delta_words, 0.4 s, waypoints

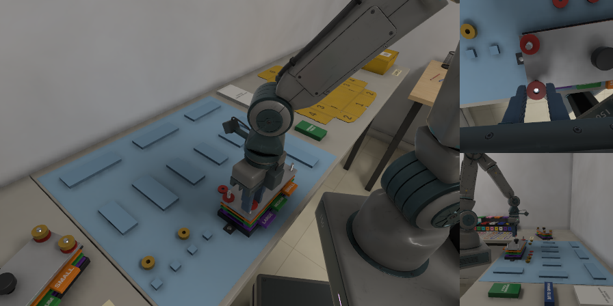R 85 441 381, 0 100 0, 67 0 74, 26. Base. Camera 543, 5 63 77, 100 -9 0

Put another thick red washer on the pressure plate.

R down 24 tipaway 0 close 3 B500500500
